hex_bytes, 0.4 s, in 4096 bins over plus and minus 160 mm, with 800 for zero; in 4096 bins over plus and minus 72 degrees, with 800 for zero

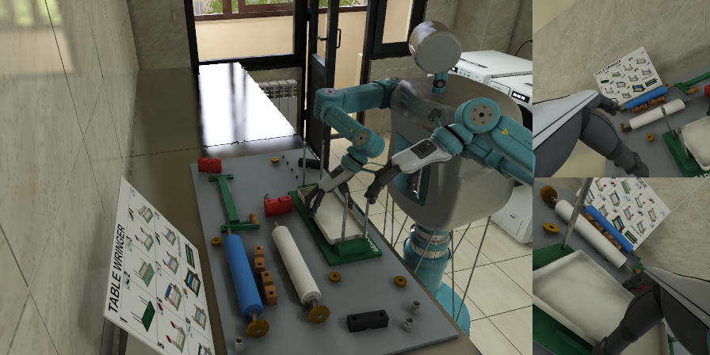R 170 655 938, -2 100 0, -97 -2 -22, 96, tips 16 -16 121, 21 105 124, 5 105 124. L 262 456 718, -22 96 16, 89 13 44, 96, tips 15 12 123, 21 -106 124, 4 -106 125. Base. Camera 713, -1 50 87, 100 2 0

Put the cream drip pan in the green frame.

7FE8018808008008000C1800800800800800800800800800800800800800800800000800800800800800800800800800800800800
